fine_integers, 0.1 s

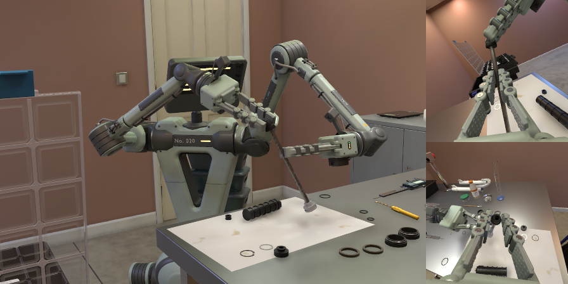R 583 323 251, 38 83 -41, 77 -53 -35, 23. L 567 381 176, 66 -75 1, -74 -64 -21, 9. Camera 1610 503 402, -94 -27 -19, -27 96 -3
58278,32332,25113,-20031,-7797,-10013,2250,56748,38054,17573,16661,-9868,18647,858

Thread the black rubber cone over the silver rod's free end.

58250,32246,24814,-19817,-7621,-9981,1040,56758,38017,17577,16664,-9872,18647,0
